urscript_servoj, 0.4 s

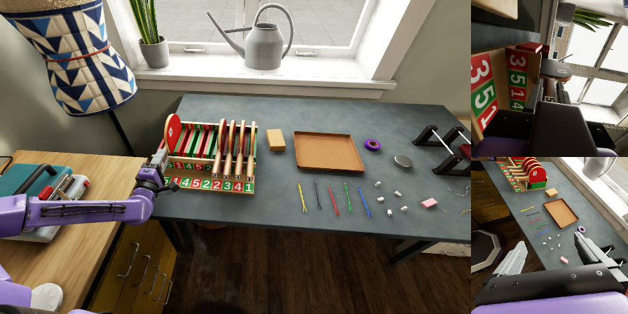R joints 142 105 67 94 90 104 -113, 447 -492 320, 53 60 -60, 85 -33 41, 94. L joints 92 73 45 115 -65 74 24, 571 362 99, 100 10 -1, 1 0 100, 27. Torso joints 781. Camera 129 16 637, 67 13 -73, 20 -98 0
servoj([2.4726, 1.8293, 1.1760, 1.6469, 1.5715, 1.8100, -1.9719]) # right
rq_move(0) # right
servoj([1.6039, 1.2746, 0.7875, 2.0079, -1.1310, 1.2865, 0.4114]) # left
rq_move(181) # left
set_torso([0.781])

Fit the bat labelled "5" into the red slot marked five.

servoj([2.4724, 1.8271, 1.1736, 1.6440, 1.5732, 1.8082, -1.9728]) # right
servoj([1.7587, 1.3591, 0.8352, 2.1682, -0.9391, 1.2164, 0.2227]) # left
rq_move(255) # left
